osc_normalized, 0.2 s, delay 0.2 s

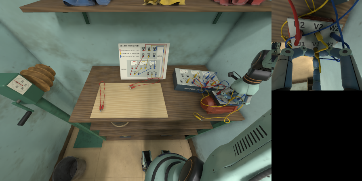R 322 -355 1069, -7 -20 -98, -39 -90 21, 14, tips 0 -16 131, 13 7 132, -13 7 132. Base. Camera 47 209 1521, 60 -1 -80, -1 -100 0

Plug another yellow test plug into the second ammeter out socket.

[-0.050, 0.157, 0.070, -0.038, -0.015, 0.422, 0.72, 0.000, 0.010, -0.010, 0.000, 0.000, 0.000, 0.000, 0.000, 0.000, 0.000, 0.000, 0.000]
